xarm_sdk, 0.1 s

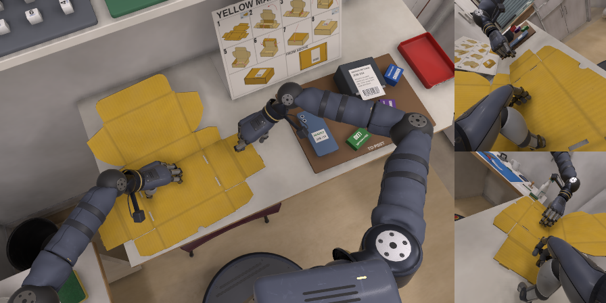R 498 -189 891, 0 8 -100, 2 100 8, 38, tips 16 8 120, 16 77 108, 6 44 74, -10 40 66, -21 39 59. L 514 103 876, 1 0 -100, -2 100 0, 81, tips 15 1 124, 21 -96 125, 5 -94 124, -12 -97 122, -28 -96 107. Base. Camera 173 81 1945, 31 -18 -94, -49 -87 0
right.set_servo_cartesian([498.0, -189.5, 891.3, 175.2, -0.2, 179.2])
right.set_gripper_position(333)
right.move_thumb(15.6, 7.8, 119.9)
right.move_index(16.0, 77.2, 107.9)
right.move_middle(6.4, 43.6, 74.5)
right.move_ring(-9.6, 39.9, 66.2)
right.move_little(-21.3, 38.9, 59.3)
left.set_servo_cartesian([513.8, 102.9, 876.4, 179.9, 0.5, -178.9])
left.set_gripper_position(721)
left.move_thumb(15.2, 1.4, 124.5)
left.move_index(20.9, -95.7, 125.1)
left.move_middle(4.7, -94.3, 124.1)
left.move_ring(-12.4, -96.8, 121.6)
left.move_little(-27.9, -96.1, 106.6)
base.move(0.0, 0.0, 0.0)

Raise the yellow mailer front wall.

right.set_servo_cartesian([499.1, -186.7, 875.1, 175.2, -0.3, 179.2])
right.set_gripper_position(181)
right.move_thumb(16.6, 24.2, 115.0)
right.move_index(17.6, 68.2, 104.8)
right.move_middle(6.4, 43.6, 72.4)
right.move_ring(-10.1, 39.9, 64.2)
right.move_little(-21.5, 38.9, 59.0)
left.set_servo_cartesian([513.2, 105.0, 859.4, 179.1, 0.2, -178.8])
left.set_gripper_position(736)
left.move_thumb(15.4, 2.0, 124.4)
left.move_index(21.0, -95.9, 125.0)
left.move_middle(4.2, -95.7, 125.3)
left.move_ring(-12.4, -96.6, 121.6)
left.move_little(-28.2, -97.3, 106.0)
base.move(0.1, 0.0, 0.0)
